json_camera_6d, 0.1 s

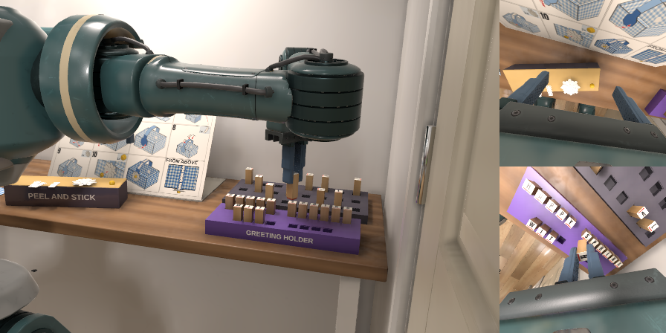R 83 18 853, -3 96 27, 76 -16 63, 15. L -327 -69 1005, -3 97 25, 97 9 -22, 110. Base. Camera 353, 3 -97 -26
{"right": {"position": [0.083, 0.018, 0.853], "rotation": [-0.647, -0.223, 0.729, 0.762, -0.155, 0.629], "gripper": 0.015}, "left": {"position": [-0.327, -0.069, 1.005], "rotation": [0.235, -0.236, 0.943, 0.972, 0.086, -0.220], "gripper": 0.110}, "base": [0.000, 0.000, 0.000]}

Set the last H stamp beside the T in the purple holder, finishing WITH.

{"right": {"position": [0.056, 0.024, 0.831], "rotation": [-0.901, -0.144, 0.409, 0.432, -0.231, 0.872], "gripper": 0.000}, "left": {"position": [-0.327, -0.069, 1.005], "rotation": [0.235, -0.237, 0.943, 0.972, 0.086, -0.220], "gripper": 0.110}, "base": [0.000, 0.000, 0.000]}
